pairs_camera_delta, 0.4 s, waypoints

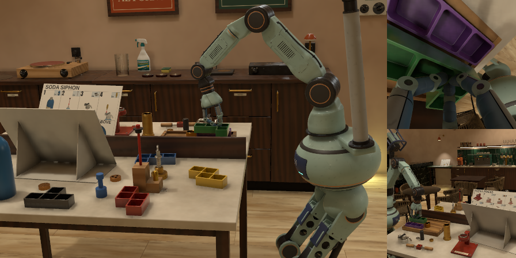R 113 -19 2090, 31 94 14, 94 -29 -16, 0, tips 0 -15 145, 4 0 146, -5 -1 147. Base. Camera 1493, -4 -96 -27

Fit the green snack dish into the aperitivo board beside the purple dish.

position x=+0 y=+10 z=+2 rotation rx=-0.1 ry=+0.0 rz=-0.1 grip=+24 thumb thumb_x=+0 thumb_y=+17 thumb_z=-9 index index_x=-29 index_y=-15 index_z=-25 middle middle_x=+30 middle_y=-14 middle_z=-26
